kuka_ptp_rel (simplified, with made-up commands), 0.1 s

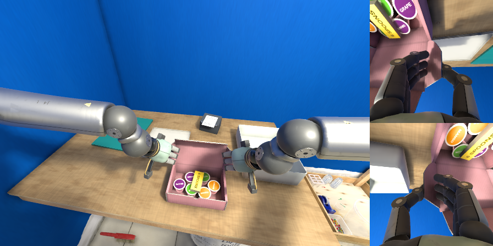R joints 115 39 -113 130 -59 -26 69, 545 -105 166, 60 19 -78, -30 95 0, 11, tips 0 -15 144, 23 14 146, 0 13 146, -23 16 146. L joints 116 47 -115 132 -59 -26 64, 542 148 161, 59 -17 -79, 28 96 0, 15, tips 0 17 145, 23 -14 146, 0 -15 146, -23 -15 147. Torso joints 733. Base. Camera 141 15 616, 80 13 -59, 17 -99 0

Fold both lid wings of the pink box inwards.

R: PTP_REL {A1 0.32, A2 -3.72, A3 0.57, A4 0.18, A5 -3.14, A6 0.14, A7 7.21}
R: GRIP(7.0)
L: PTP_REL {A1 0.33, A2 -4.36, A3 0.42, A4 0.39, A5 -3.51, A6 -0.42, A7 8.08}
L: GRIP(13.3)
L: SET_middle({middle_x 0.0, middle_y -1.1, middle_z 0.0})
